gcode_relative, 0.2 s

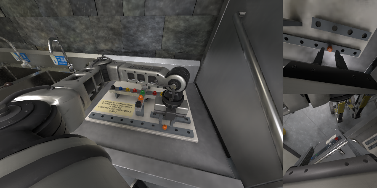R 211 -279 295, 0 0 -100, 0 100 0, 110. L 357 130 67, 0 0 -100, 47 -88 0, 35. Base. Head 40 38. Camera 106 55 411, 60 51 -62, 64 -77 0

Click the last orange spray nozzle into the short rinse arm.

T2 G91 G1 X1.1 Y-0.5 Z-10.1
